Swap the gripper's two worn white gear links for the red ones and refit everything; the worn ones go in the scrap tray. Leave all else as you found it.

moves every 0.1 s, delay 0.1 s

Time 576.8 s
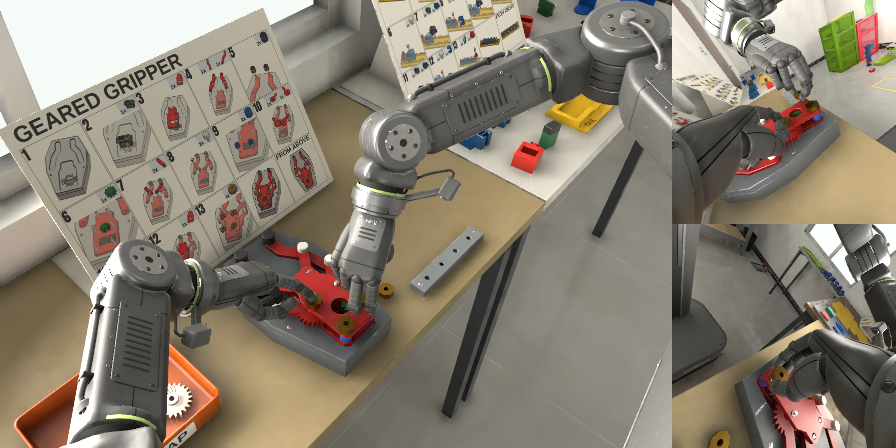C546 R513656365500600499466499406015t513526604i520553605m504554605r491536547l481535542e586596411 L483660359536593495432522430000t527435579i524408602m504467554r492469550l481469546e471613277

R500505500501501500500
R500503499501503500500
R500501499500508500500 Li497510503
R500501499500514500500
R500501500500525500500e511488501
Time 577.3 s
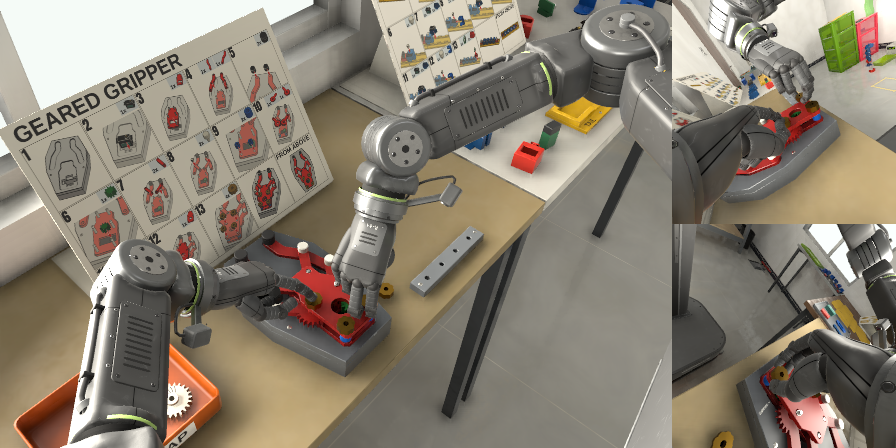C546 R513657365500600500461500408015t513526604i520553605m504554605r491536547l481535542e588596411 L483660358536593495432522430000t527435579i524408602m504467554r492469550l481469546e471613277

R499501500501538500500t499510497
R499501500500550500500
R500501499500555500500e509473497
R501501499499555500500
R500501498499555500500 Li498510503
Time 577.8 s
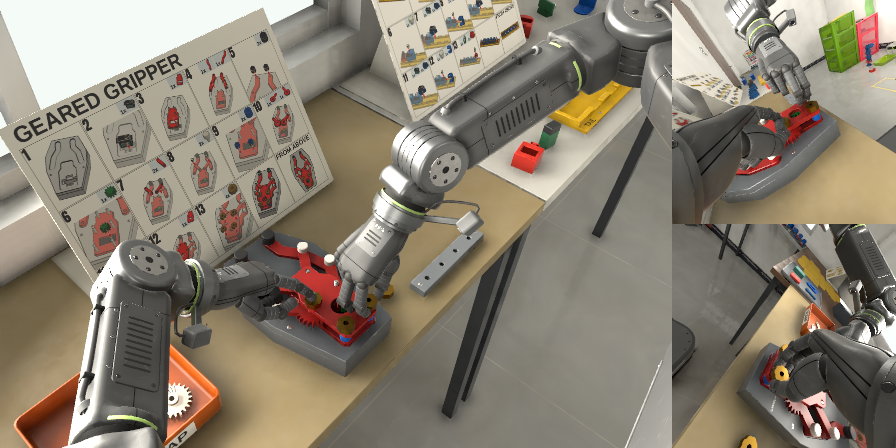C546 R513657365501600501414502450015t512526604i521553605m504554605r491536547l481535542e592586411 L483660358536593495432522430000t527435579i523408602m504467554r492469550l481469546e471614277

R500501499499561501500
R499501499500569501500 Li498511503
R498500500500576502500e458511492
R498500499501579502500e437487480
R499500499501579502500e423459462
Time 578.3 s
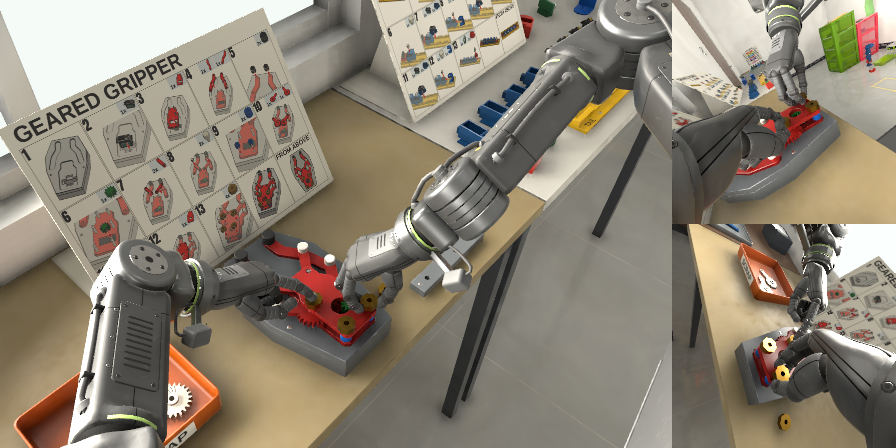C546 R513657364502600498408503539015t511527604i521553605m504555605r491536547l481535542e583589409 L483660359536593495432522430000t527435579i524408602m504467554r492469550l481469546e471614277

R499500499502579501500e417439443
R500500501503579500500e422435429
R500500501503577499500t503509498e434442423
R501499501503559500500i498495499m501493497e456460439
hold
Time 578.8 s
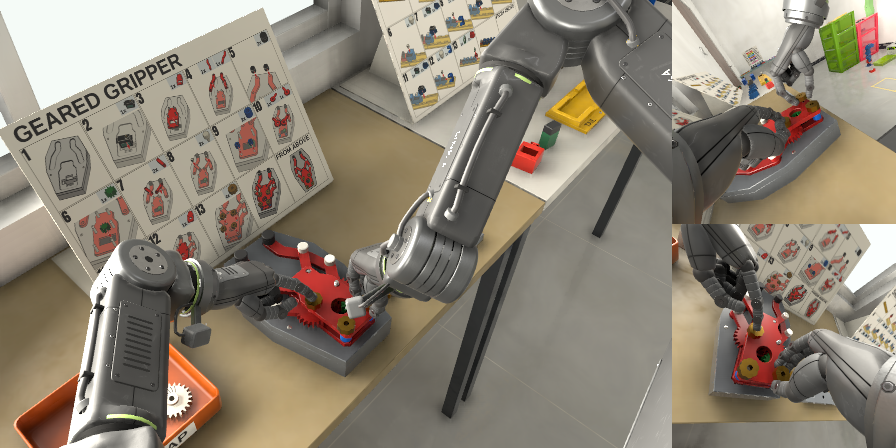C546 R512658364500600499487501599015t512526604i520553605m505555605r491536547l481535542e555567385 L483660358536593495432522430000t527435579i524407602m504467554r492469550l481469546e471614277

hold
hold
Li497511504
hold
hold
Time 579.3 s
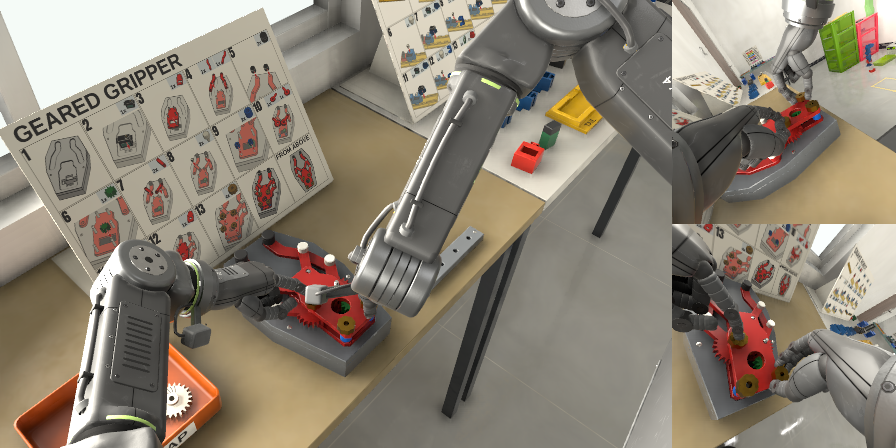C546 R512657364500600500499500600015t512526604i520553605m505554604r491536547l481535542e553565381 L483660358536593495432522430000t527435579i524407602m504467554r492469550l481469546e471614277

R501500500500499500500t500506498i499497499m500497499e498498496
R501500500500497500500t500501500i500499500m500499500e499495495
R501499500500494500500t500499500i500501500m500501500e501494496
R501499500500487500500t500498500i500502500m500502500 Li497511503
R500498500500468500500t500498500i500502500m500502500
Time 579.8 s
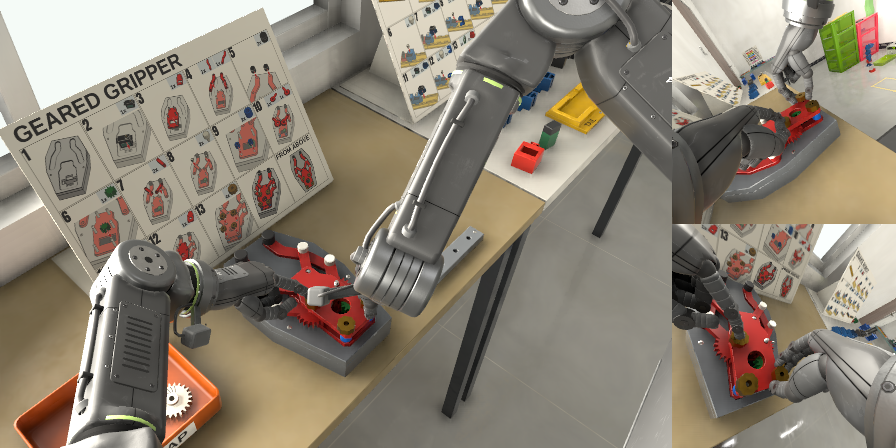C546 R513657364500600500494500600019t513524605i520555606m505556605r491536547l481535542e553563380 L483660358536593495432522430000t527435579i524407602m504467554r492469550l481469546e471613277

R500498500500448500500t500498500i500503500m500503500e526489517
R501498500500432500500t500498500m500502500e542503540 Li497510503
R502499499500425500500t500498500m500499500e560527562
R502499499499423501500e574551573
R502499500500422501500m500499500r500500501l500500501e582561568
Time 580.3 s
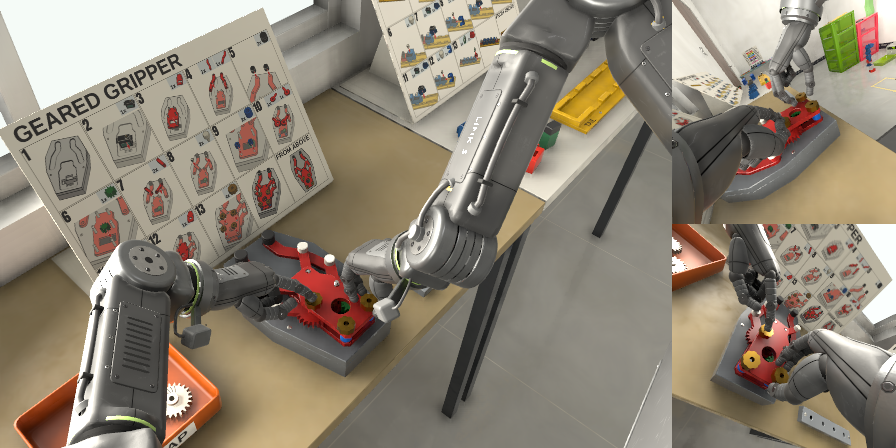C546 R512657364502600499420502560024t513521605i520558606m505557605r491536547l481535542e570567396 L483660358536593495432522430000t527435579i524407602m504467554r492469550l481469546e471614277

R501499502500422502500e576559551 Li498510502
R502499502500424502500m500501500r500500501e556533528
R500499502499432503500r500500501l500500501
R498498502499443503500r500500501e511493500 Li497510503
R496497502498452504500m500499500r500500501l500500501
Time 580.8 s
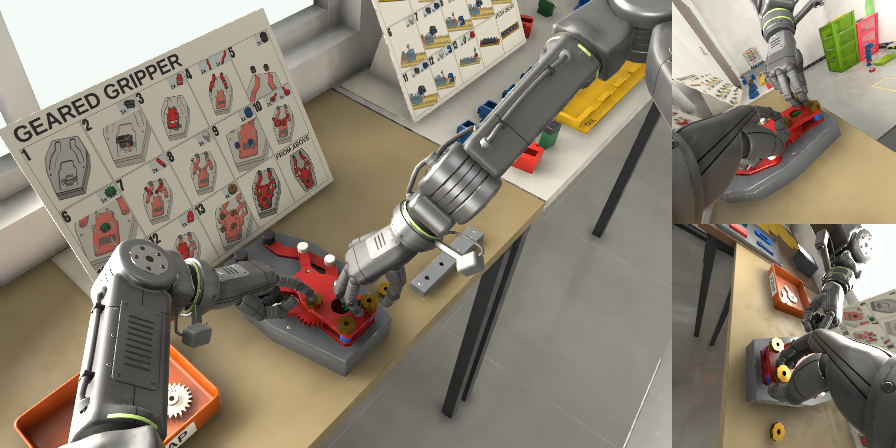C546 R514657364503600501406503465025t513521605i520558606m505559605r491536548l481535544e589578408 L483660359536593495432522430000t527435579i525408602m504467554r492469550l481469546e471614277

R496497501499452503500r500500501 Li497510503
R498498500499445502500r500500502l501498503
R500499499499437501500r500498503l501499503
R500500499498430500500m500501500r500499503l501498503e469539499 Li497511503
R500501498498425500500l501499502
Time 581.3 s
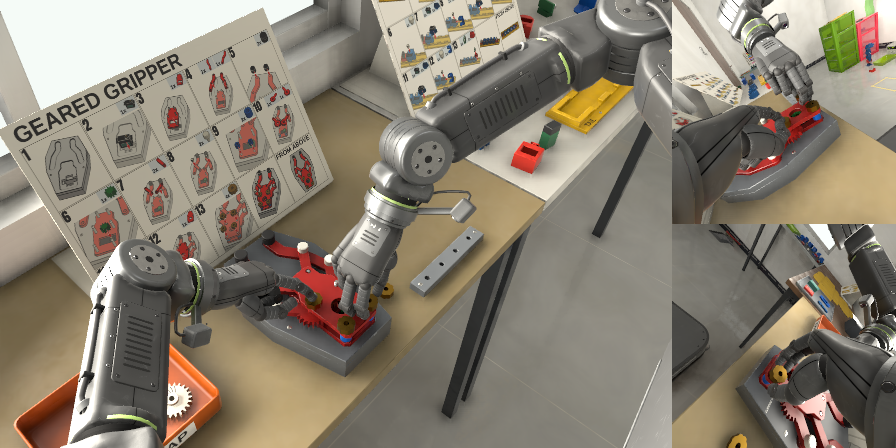C546 R513657365501600502466502406025t513520605i520558606m505558605r491535552l482533548e586591410 L483660359536593495432522430000t527435579i524408602m504467554r492469550l481469546e471614277

R500501498498423500500r500500502l500499502e443516483
R500501497498429500500e443501478 Li497511504
R500500498499450500500r500500502l500500501
hold
Rr500499501l501500501
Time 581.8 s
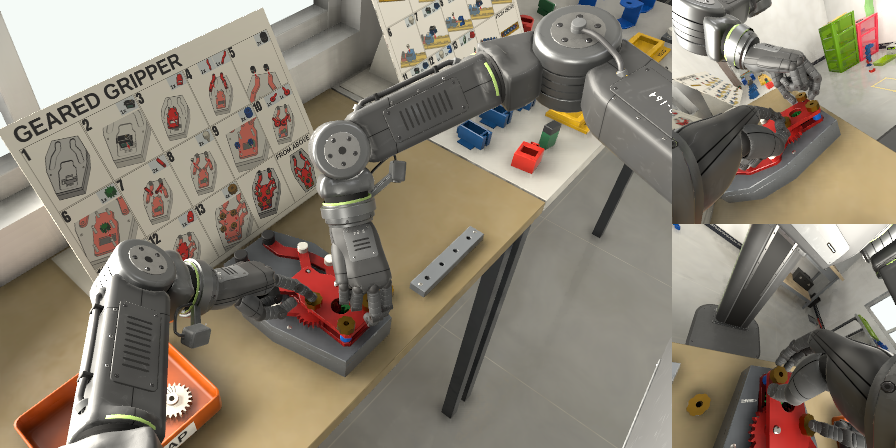C546 R512657364500600499539500408025t513520605i520558606m505559605r491535555l482533550e569594404 L483660358536593495432522430000t527435579i524408602m504467554r492469550l481469546e471613277

Li496511503
Rr500499501
Rt500501500i500498500m500499500
R500499500500501500500t500505500i500495500m500495500
R500500500500502500500e498498499
R500500500500506500500t500501500i500499500m500501500e503497501
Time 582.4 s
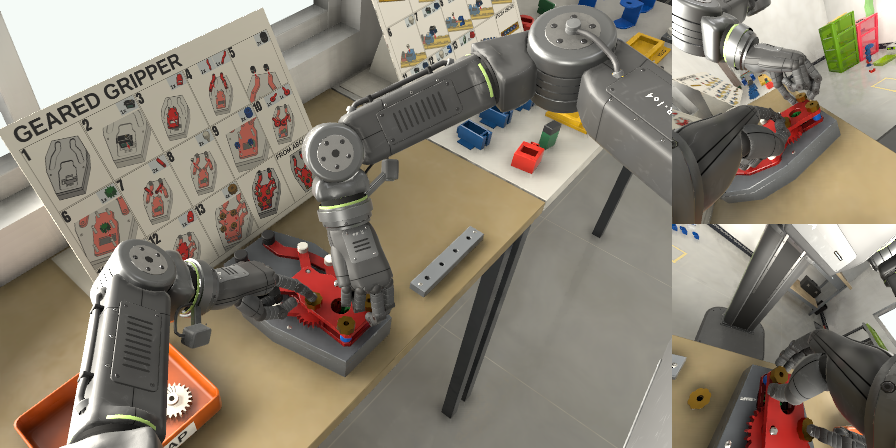C546 R512657365500600500540500408020t513522605i520555606m505556605r492534556l482533550e569593404 L483660358536593495432522430000t527435579i524408602m504467554r492469550l481469546e471613277

R500500499500510500500t500504498i499498499m500500499r500500499l500500499
R501500500500526500500t501509497i499496498m500498498r500500498l500500498 Li497510503
R501500500500547500500t501512496i499495498m500496498r500500497e532493513
R501500500500564500500t501510497m500497499l501500498
R501499499500573500500t502510498i499495499r500500498l501500498e546477512
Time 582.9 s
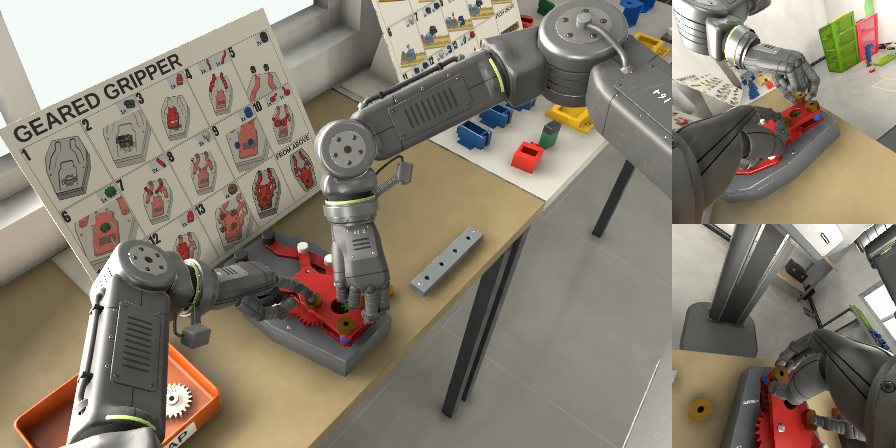C546 R512658365500600501508501400017t512525604i520554605m505555604r492534553l482533548e577591408 L483660359536593495432522430000t527435579i524408602m504467554r492469550l481469546e471613277

R501499499499572500500t502509498i499494499m500497500r500500498
R500499499499566501500r500500498l500500498e527464499
R499500498499559501500r500500498l500500498 Li497510502
R500499498499548502500e489437474
R501499498498537501500r500500498l500500498e486449476
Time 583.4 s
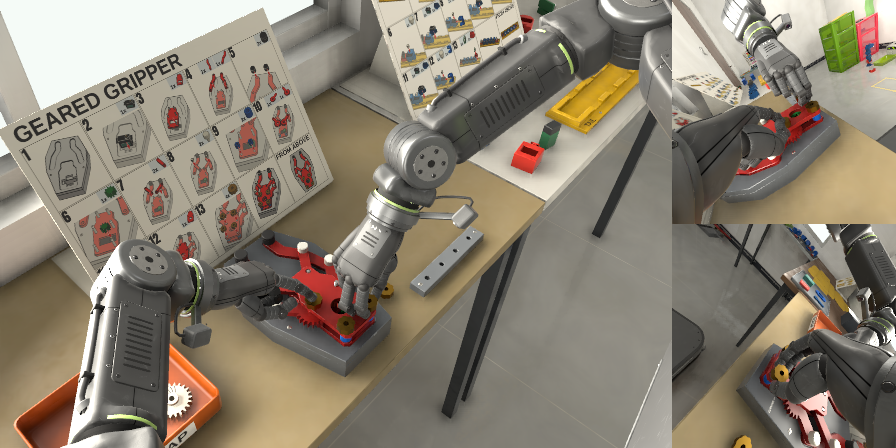C546 R512658365501600502424502435015t512525604i520553605m505554604r492533550l482533545e586574406 L484660359536593495432522430000t527435579i524408602m504467554r492469550l481469546e471614277

R502499498498529500500t502510497m500497499r500501498l500501498e496481491
R501499498499526500500i499495498
R501499498500525500500r500501499e515535518
R500499499501526501500t505511498r500501499l500501499e515542519
R500500500501538500500e507545516 Li497510504
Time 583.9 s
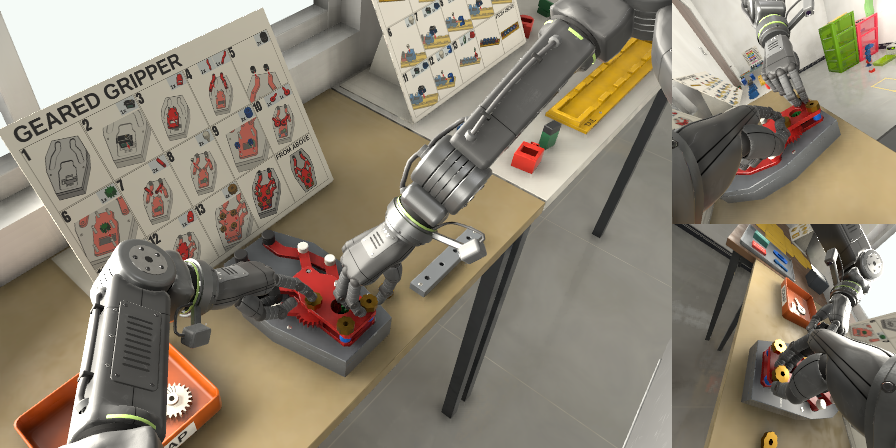C546 R513658364501600500404501473016t510525604i520553605m505554604r492535548l482534543e588575407 L483660359536593495432522430000t527435579i524408601m504467554r492469550l481469546e471613277

R500500500501554500500
R499499500501568500500e467525498 Li497511503
R499499499501575501500r499501499e446503484 Li497510503
R499499499501577501500e430476466
R499500499502578501500e422455447
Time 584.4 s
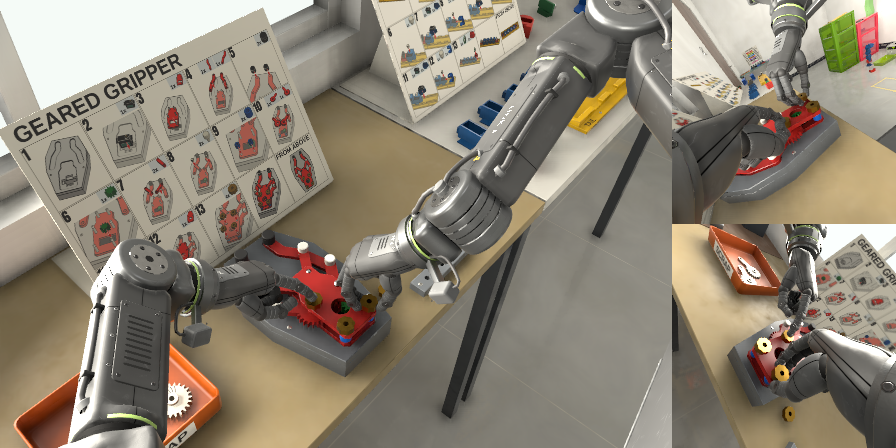C546 R513658364502600499412502547016t512525604i520554605m505554604r491536547l482535543e576582405 L483660359536593495432522430000t527435579i524408602m504467554r492469550l481469546e471614277

R499499500502579500500e424443430
R500499500503578499500e433444420
R500499500503562499500e452459432 Li497510503
R500499500503539500500
R500499500
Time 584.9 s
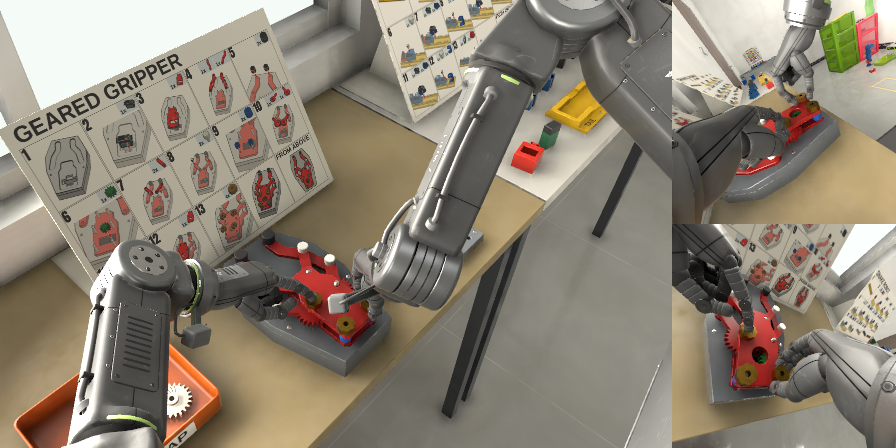C546 R513658364500600499491501600016t512525605i520553605m505554604r491536547l482535542e553563380 L483660358536593495432522430000t527435579i524407602m504467554r492469550l481469546e471613277

R500499500
hold
Rt505512497i499494499
R500499500500500499500
Rt504509498i499495499
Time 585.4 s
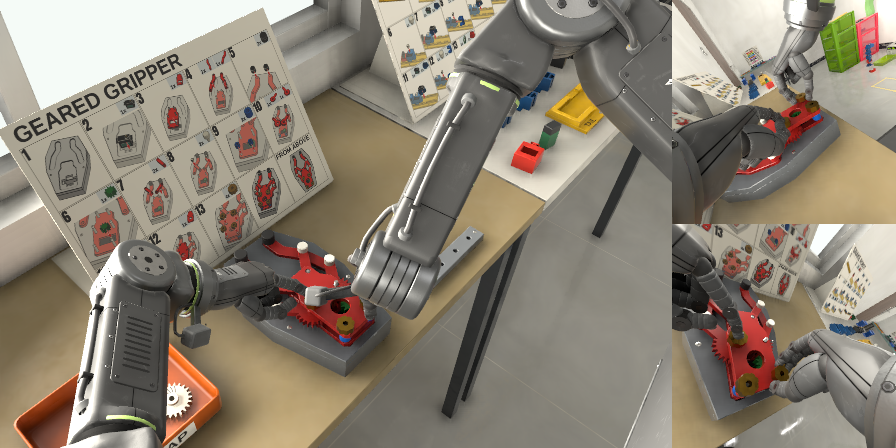C546 R513658364500600500500500600016t512525605i520553605m505554604r491536547l482535542e552563378 L483660358536593495432522430000t527435579i524408602m504467554r492469550l481469546e471613277

R500499500500499499500t501503499i500498499m500499499
R500499500500497500500t499500500i500500499m500501500 Li498510502
R500499500500493500500t499499500i500501500m500502500
R500498499500486500500t500499500i500502500m500502500
R501498500500468499500t501498500i500503500m500503500 Li497511503
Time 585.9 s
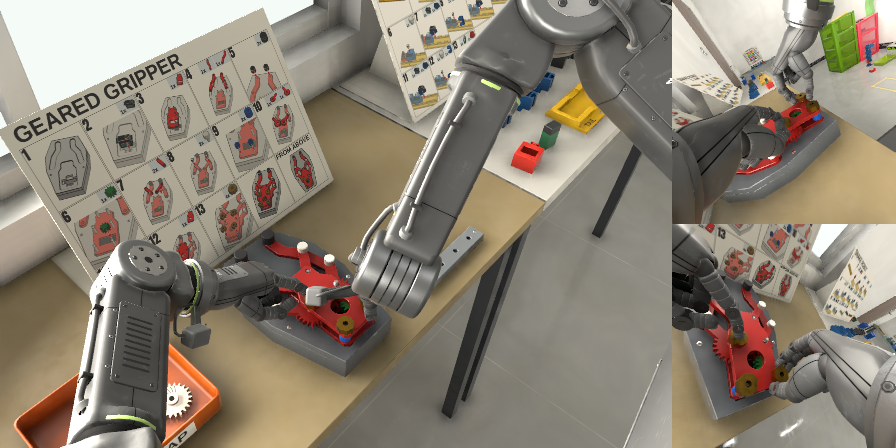C546 R512658365500600500493500600020t511523605i520555605m505556604r491536547l482535542e553562379 L483660358536593495432522430000t527435579i524408601m504467554r492469550l481469546e471613277

R501498500500448500500t501498500i500503500m500502500e528497526 Li497512503
R502499500500432500500i500501500m500501500e544509546
R502499498499425500500m500499500e561531565
R502499498499423500500t500499500i500501500m500500501r500499502l500500501e575551572 Li498512504
R501499499500423501500r500499503l500499504e581562566
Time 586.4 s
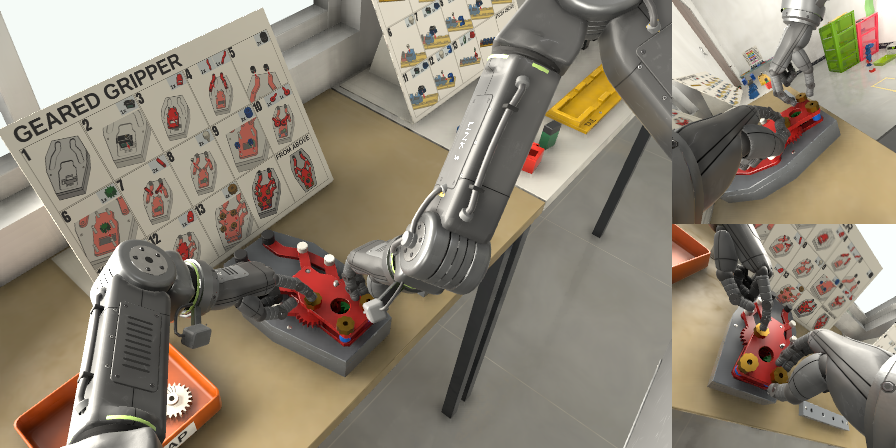C546 R512657364502600499420502560024t512521605i520557605m505557605r491536547l482535543e570568397 L483660359536593495432522430000t527435579i524408601m504467554r492469550l481469546e471613277

R501499502500424502500m500501500r501498503l500499503e574557548
R502499503500427502500r501498503e555534527 Li497511503
R501499502499434502500r500499502l500500501
R499498501498443503500r500500502l500500501e513495501 Li497510503
R496497501498450503500r500500502l500500501e507510504
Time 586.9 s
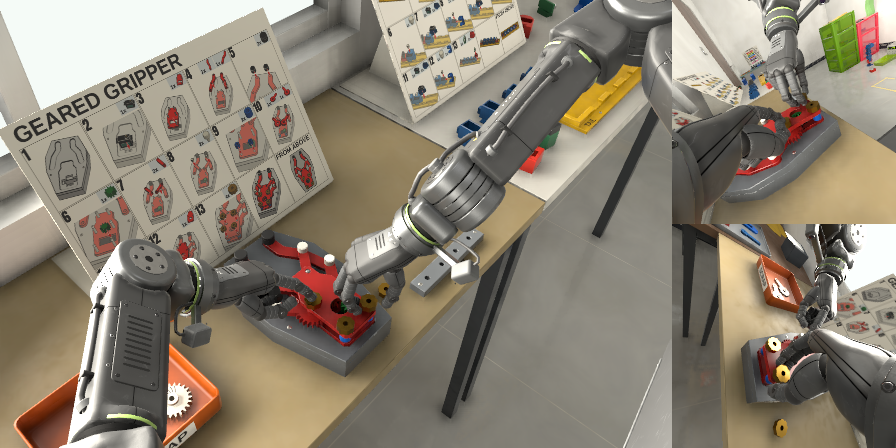C546 R514658364503600501403503475026t512520605i520558605m505559605r492533551l481534546e590579409 L483660359536593495432522430000t527435579i524409602m504467554r492469550l481469546e471613277

R496498501499451503500m500499500l500500501e506540510
R498499501499444501500r500500502l501499503e497554510
R501500501498436501500r500501502
R501500499498428500500r500500501l500500501
R500500498497424500500r500500501l500500501e453523489
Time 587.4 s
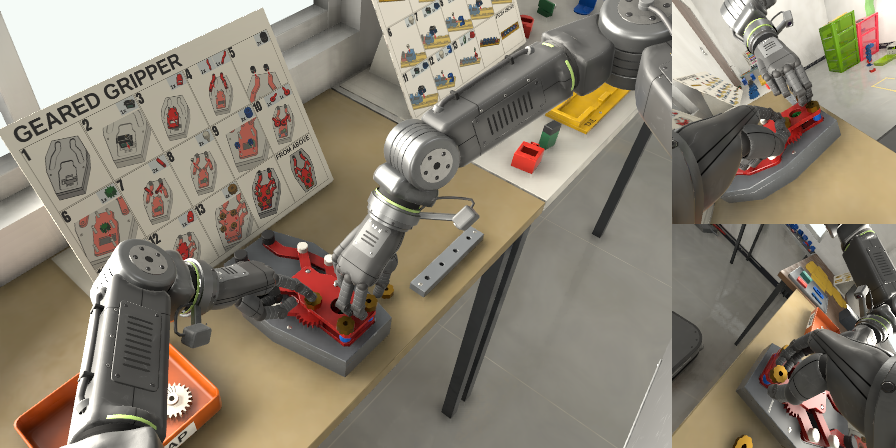C546 R513657365501600502448502415025t512520605i520558605m505558605r492534554l482533549e587595411 L483660359536593495432522430000t527435579i524408602m504467554r492469550l481469546e471613277

R500501497498422500500e441504481 Li497510503
R500501497498429500500e440488476
R500499498499450500500 Li497510503
R500499499
Li497510503
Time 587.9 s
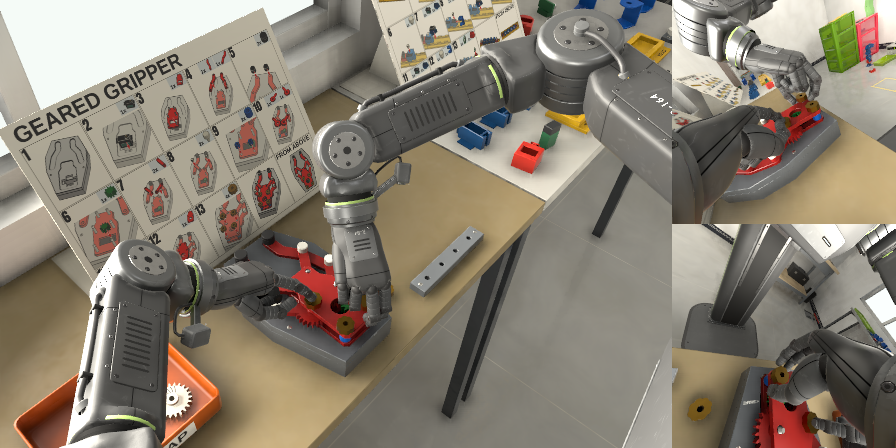C546 R512658364500600499536499407026t512520605i520558605m505558605r492533555l482533550e569594404 L483660358536593495432522430000t527435579i524408602m504467554r492469550l481469546e471613277

hold
hold
R501500500501501500500t500503499
R501500500500503500500t500506499i500496500m500496500
R501500500500507500500t500505500e502497501
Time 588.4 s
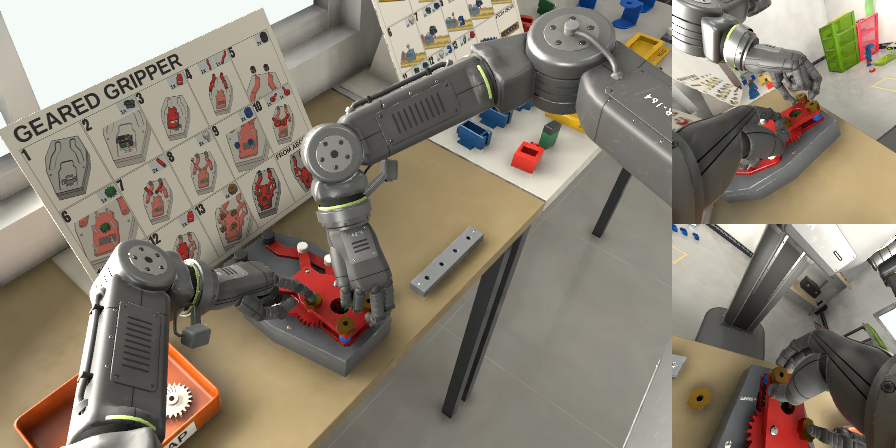C546 R513658365500600500539500408020t512523604i520556605m505556605r492533555l482533550e568594404 L483660358536593495432522430000t527435579i524408602m504467554r492469550l481469546e471613277

R500500500500514500500i500496500m500496500
R500500500501533500500t501502500i500501500m500500499
R500500500501553500500t502507498i499499499m500499499r500501498l500500498e538493515
R501500500500568500500t502508497i499498499m500498499r500500497l501500498e546485515
R501499499499573501500t502508497i500497499
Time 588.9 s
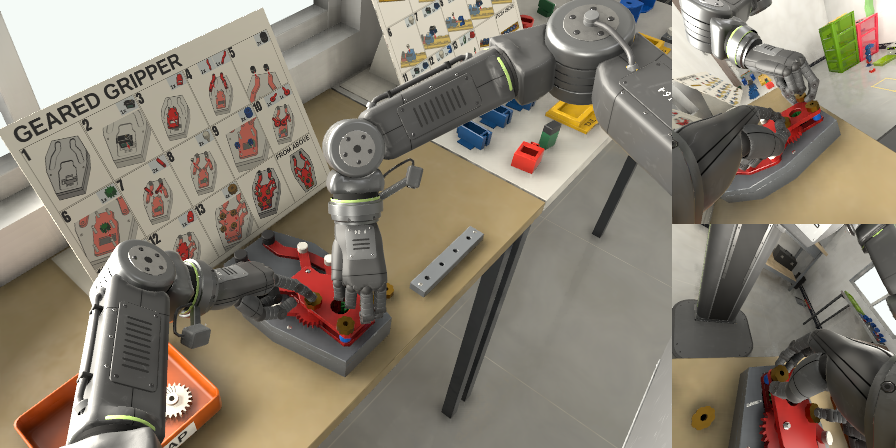C546 R512658365501600502481502402017t512525604i520555605m505555604r492534553l482533548e578591408 L483660359536593495432522430000t527435579i524408602m504467554r492469550l481469546e471613277

R501499499499569501500t501508498m500496499r500500498l501501498
R500499499499563502500t502509498i499496499r500500498e524464498
R499499498499556502500t502507499i499498500m499498499r500500498l500500498
R500499498499546502500t502508498i499496500m500497499r500500498l500500498e488439475 Li498508502
R502499497498536500500t501509498r500500498e487454479 Li499507502
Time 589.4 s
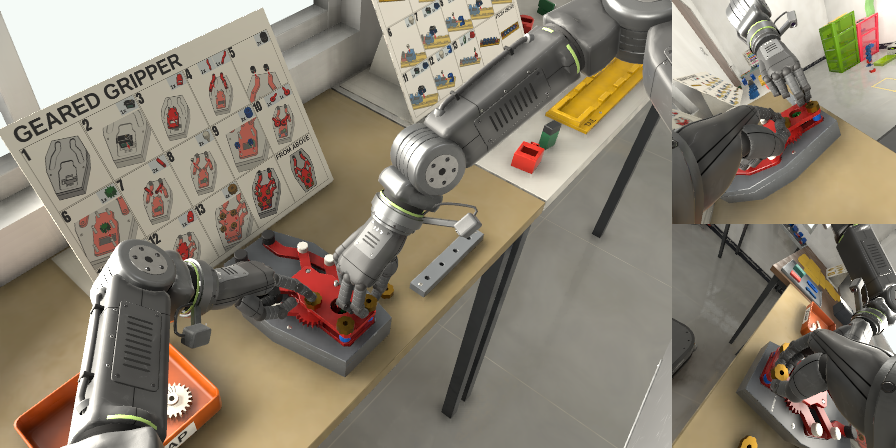C546 R512658365500600502418501442014t512526604i520553604m505552604r492534550l483533546e586574406 L483660359536593495432522430000t527435579i524408602m504467554r492469550l481469546e471614277

R502499497498529500500t501511497m500497500r500500498l500500498e500490496
R501500498499527500500t502511497i499496499r500501498e511522512
R500500499500528500500t504511497m500495499l500501499e515539519
R500500499501535500500e510547518
R500500500501550500500 Li497508503
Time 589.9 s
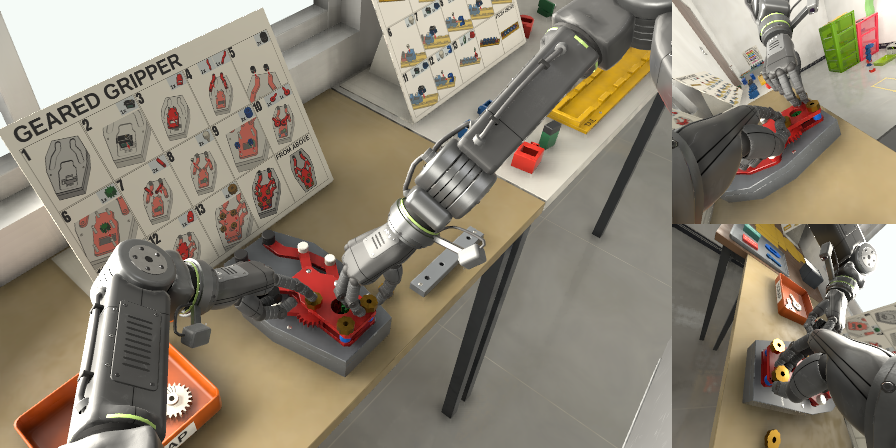C546 R513658364501600500402501479015t510526604i520553605m505554605r492535548l482534544e589578408 L483660359536593495432522430000t527435579i525408602m504467554r492469550l481469546e471613277

R499500500501564500500t506512497r499501499l500501499e475531502
R499500500501574501500e452512489
R499500499501577501500e432484471 Li497508502
R499500499502578500500e421461452
R499500499502578500500e421446435
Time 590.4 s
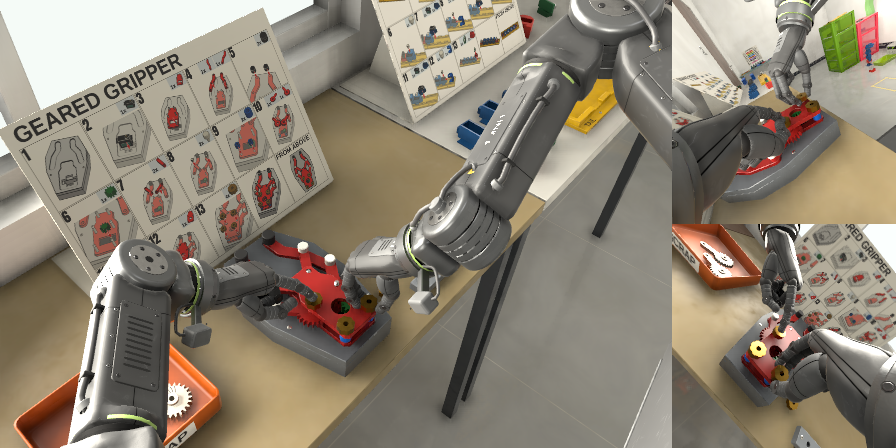C546 R513658364501600498434502575016t511525604i520553605m505554605r491535547l482535543e572580403 L483660359536593495432522430000t527435579i524408602m504467554r492469550l481469546e471613277

R499500500503579499500e429444423
R500500500503568499500e445455427 Li497508503
R500499500503546499500
R500499500502524500500
Rt500505499i500498500m500497499r500501499
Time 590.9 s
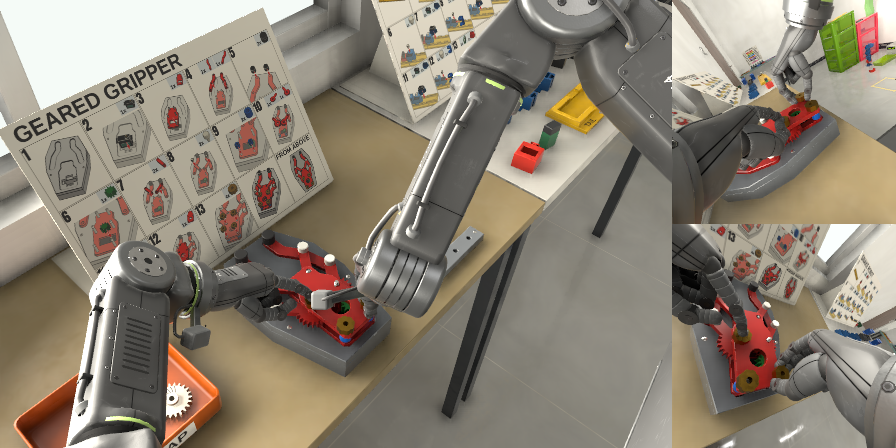C546 R512658364500600500499500600012t513528604i519552605m505553605r491535547l482535543e553564380 L483661358536593495432522430000t527435579i524406601m504467554r492469550l481469546e471613277

Rt499499500i501501500m499500500r500500501l500499501 Li497510503
Rr500499504l500499503 Li497510503
Rm500499500 Li497510503
R501500500500498500500t500502500m501499500r500500499l500501500
R501500500500497500500t500501500m501500500r500501497l500501498 Li498510503
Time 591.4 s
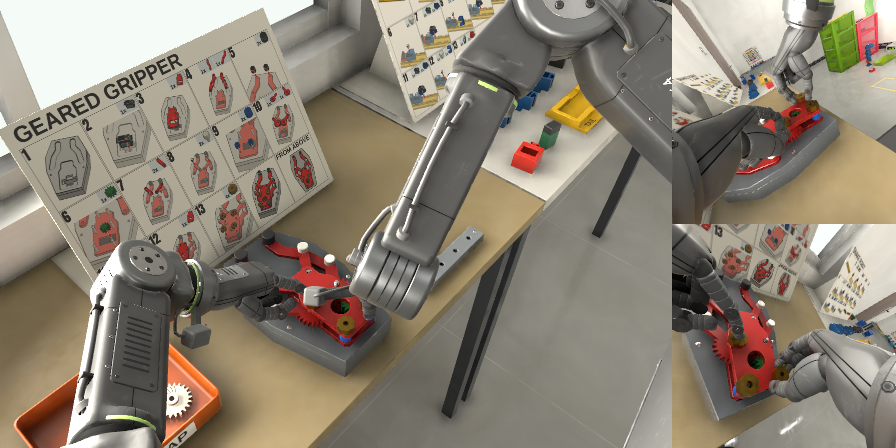C546 R512658364500600500500500600017t513525605i520554605m505554606r491535549l482535544e552564379 L483660358536593495432522430000t527435579i524407602m504467554r492469550l481469546e471613277

R501499500500493500500t500501500i499500500m500500499r500501497 Li498511503
R500499500500488500500t500500499i499501500m500501499e504495500
R500498500500470500500t500499499i499502500m500502499
R501498500500449500500t500496500i500505500m500504500r500500501e527496524
R502498500500433500500t499496500i500504500r500498502l501498502e542503540
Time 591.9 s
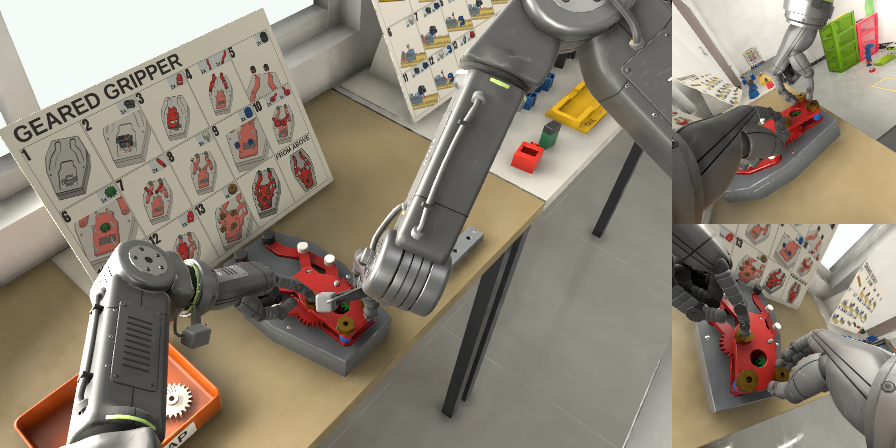C546 R512657365500600500472500596022t514522604i519556605m505557605r491536547l482535543e556561381 L483660358536593495432522430000t527435579i524407602m504467554r492469550l481469546e471613277

R502499499499425500500t499496500m500502500r500498505l500499502e558523560 Li497511504
R502499498499423500500t499499500r500499504l500499504e572543569
R502499499500423501500l500499503e579559567
R502499501500424502500r500500502e577559553
R502499503500426502500l500500501e561542533 Li497510503
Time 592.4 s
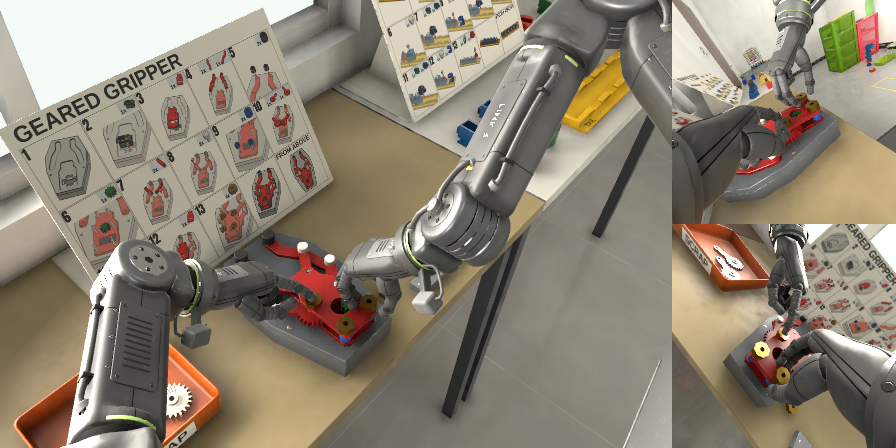C546 R513657364503600500403503524027t513519605i520559605m505559605r492534552l482533547e581576405 L483660359536593495432522430000t527435579i524408602m504467554r492469550l481469546e471613277

R501499503499433502500r500500502l500500501
R499498502499442503500l500500501e515496502
R496497501499450503500r500500502l501500502e506507503 Li497509502
R496497501499451503500m500499500e506534509
R497498501498445501500e498552510
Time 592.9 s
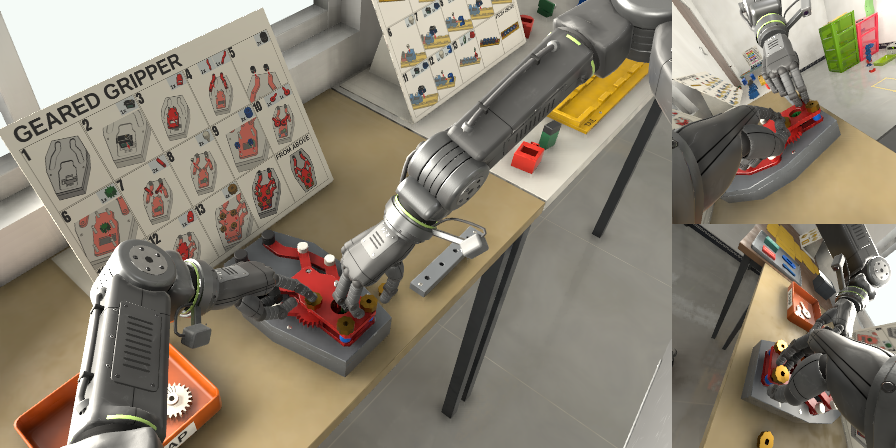C546 R513657365501600502416502446027t513520605i520559605m505559605r492534555l482533549e590582409 L483660358536593495432522430000t527435579i524407602m504467554r492469550l481469546e471614277

R500500500498436500500 Li497510503
R501500499498429500500
R501500497497424501500e454525490
R500501497498422500500m500502501e445510483
R500501497498427500500e439491476
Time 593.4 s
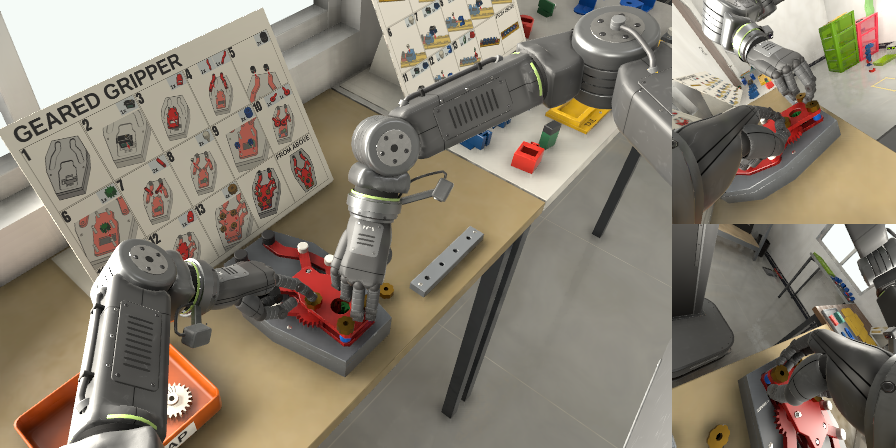C546 R513658365500600501496501400026t513520605i520559605m505558605r492534555l482533550e579597409 L483660359536593495432522430000t527435579i524408602m504467554r492469550l481469546e471613277

R500500498499448500500
hold
hold
hold
Li497511503
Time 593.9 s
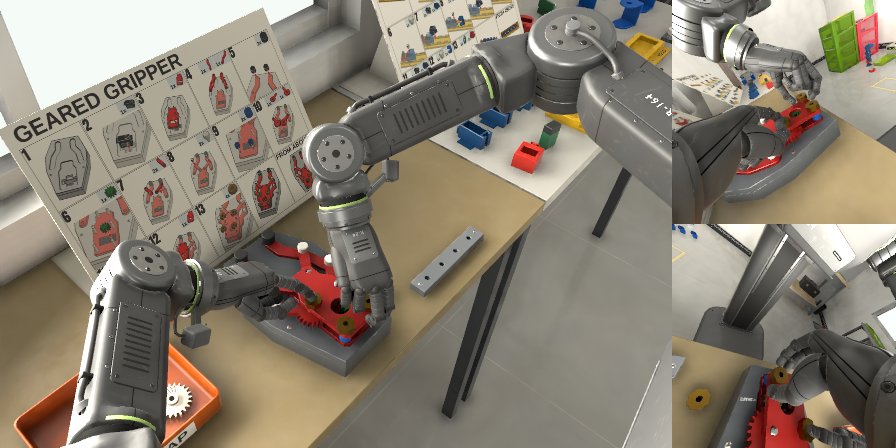C546 R513658364500600500540500408027t513520605i520559605m505559606r492534555l482533550e569594404 L483660359536593495432522430000t527435579i524407602m504467554r492469550l481469546e471614277

R500500500
hold
Rt500505500i500497501m500495500
R500500500500501500500m500494500
R500500499500504500500t500505500i500495500e500498500
R500500499500508500500t500503499i500498499m500498499e502497501
R501500499500519500500t500508498i500497499m500497498r500500498l500500499
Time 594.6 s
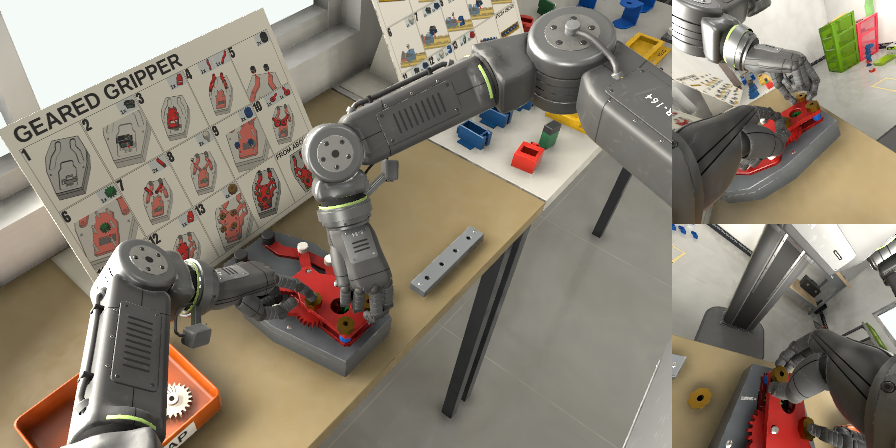C546 R512658364500600500537500407018t513524605i520555605m505554605r492534555l482533550e569593404 L483660359536593495432522430000t527435579i524408602m504467554r492469550l481469546e471613277

R501500500501538500500t501513496i499494498m500494497l500500498 Li497510504
R501500500501557500500m500494498r500500497e540490515
R501500500500570500500l501500498
R501499500499573501500r500500498l501500498e544473509 Li497511503
R501499500499568501500i500495499r500500498e535470504 Li497512503
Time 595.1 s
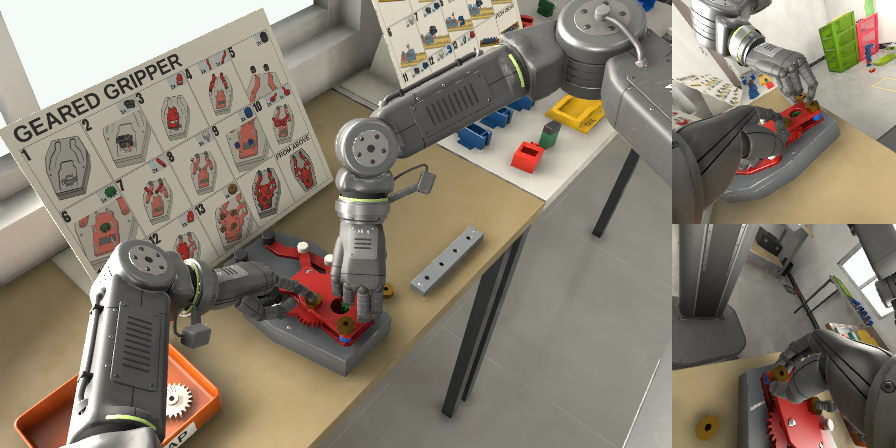C546 R513658365501600502466502406016t512525604i519553605m505553605r492534552l483533547e583588409 L483660358536593495432522430000t527435579i524408603m504467554r492469550l481469546e471613277

R500500499499562501500t503512497r500500498l500500498
R499500498499553501500 Li498509503
R500500499499542501500r500500498l500500498e485440474
R502500498499533501500e490464483 Li498509502
R502500498499528500500 Li497510502
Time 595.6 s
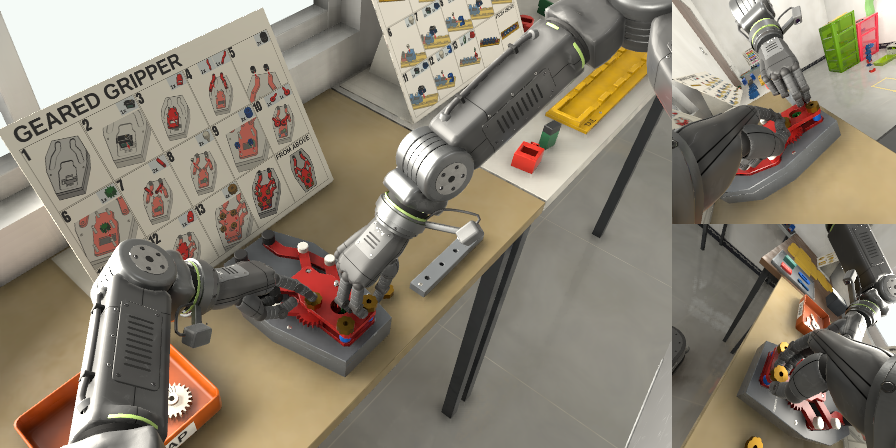C546 R512658365501600501414501448016t512524605i520552605m505552605r492533549l482533545e585569404 L483660359536593495432522430000t527435579i524408602m504467554r492469550l481469546e471614277

R501500498499527500500e514528515 Li497510502
R501500499500527501500t504513496r500501499l500501499e516541519
R501500500501537501500t502512497i499496499e511548518 Li497509503
R500500500501553500500 Li497510503
R499500500501567500500r500501499l500501499e469527499
